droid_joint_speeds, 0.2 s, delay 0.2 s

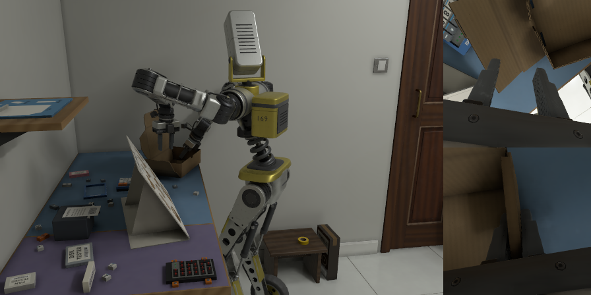R joints 85 36 -121 117 28 -62 94, 452 -121 31, 59 7 -81, 20 -98 6, 11. L joints 121 39 -125 124 98 -65 49, 365 149 160, 8 1 -100, -47 -88 -4, 42. Torso joints 417. Base. Camera -650 1593 685, 43 -85 -29, -89 -45 -1

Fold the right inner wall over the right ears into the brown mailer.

[0.01, -0.02, -0.01, -0.08, 0.00, 0.17, -0.13, 0.93, -0.24, 1.10, 0.13, 0.51, -0.69, -0.40, 1.19, 0.73, 0.003, 0.000, 0.000, 0.00]
